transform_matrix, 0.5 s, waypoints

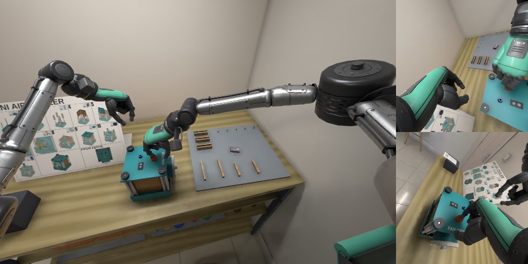R 464 30 179, 6 3 -100, 31 95 5, 20, tips 15 23 124, 15 71 125, 7 44 74, -10 40 66, -22 39 60. L 580 123 262, -13 -11 -99, -65 76 0, 6, tips 15 -32 124, 16 -63 125, 7 -43 74, -9 -40 66, -22 -39 59. Base. Head -14 41. Camera 90 -20 611, 72 -18 -68, -23 -97 1
right matrix: -0.947 0.314 0.063 0.464 0.316 0.948 0.030 0.030 -0.050 0.049 -0.998 0.179; gripper: 0.020; thumb: 0.015 0.023 0.124; index: 0.015 0.071 0.125; middle: 0.007 0.044 0.074; ring: -0.010 0.040 0.066; little: -0.022 0.039 0.060
left matrix: -0.752 -0.646 -0.131 0.580 -0.636 0.763 -0.112 0.123 0.172 -0.001 -0.985 0.262; gripper: 0.006; thumb: 0.015 -0.032 0.124; index: 0.016 -0.063 0.125; middle: 0.007 -0.043 0.074; ring: -0.009 -0.040 0.066; little: -0.022 -0.039 0.059
base: 0.000 0.000 0.000
head: -0.237 0.719

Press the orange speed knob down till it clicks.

right matrix: -0.948 0.315 0.053 0.464 0.315 0.949 0.009 0.028 -0.047 0.025 -0.999 0.178; thumb: 0.016 0.023 0.124; index: 0.015 0.072 0.126; little: -0.021 0.039 0.060
left matrix: -0.752 -0.646 -0.133 0.582 -0.636 0.763 -0.112 0.123 0.174 0.000 -0.985 0.262; gripper: 0.007; middle: 0.006 -0.044 0.074; little: -0.021 -0.039 0.059
head: -0.235 0.719
